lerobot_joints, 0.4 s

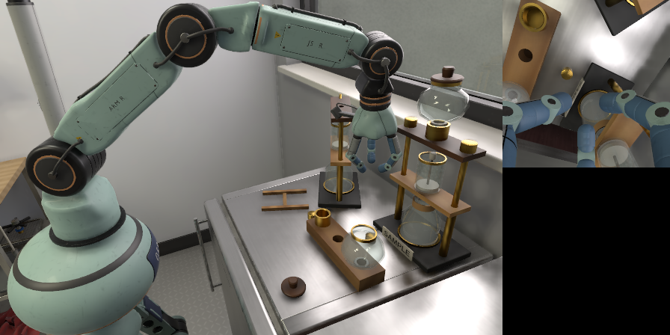R joints 17 44 60 8 68 -17, 633 -170 207, 10 8 -99, 99 -5 9, 30, tips 0 -24 146, 20 11 145, -20 11 145. Torso joints 314. Base. Camera 197 -715 589, 23 85 -48, 94 -32 -11
{"j1.pos": 17.4, "j2.pos": 44.3, "j3.pos": 59.7, "j4.pos": 7.9, "j5.pos": 67.6, "j6.pos": -17.3, "grip.pos": 21, "thumb_x.pos": 0.0, "thumb_y.pos": -24.0, "thumb_z.pos": 145.6, "index_x.pos": 19.6, "index_y.pos": 11.4, "index_z.pos": 145.1, "middle_x.pos": -19.7, "middle_y.pos": 11.4, "middle_z.pos": 144.9, "t1.pos": 314.0, "forward.pos": 0.0, "left.pos": 0.0, "turn_left.pos": 0.0}

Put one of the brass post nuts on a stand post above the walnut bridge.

{"j1.pos": 17.3, "j2.pos": 50.6, "j3.pos": 62.8, "j4.pos": 2.2, "j5.pos": 59.0, "j6.pos": -16.1, "grip.pos": 26, "thumb_x.pos": 0.0, "thumb_y.pos": -26.2, "thumb_z.pos": 146.5, "index_x.pos": 23.0, "index_y.pos": 13.3, "index_z.pos": 146.4, "middle_x.pos": -22.6, "middle_y.pos": 12.9, "middle_z.pos": 146.3, "t1.pos": 314.0, "forward.pos": -0.1, "left.pos": 0.1, "turn_left.pos": 0.0}
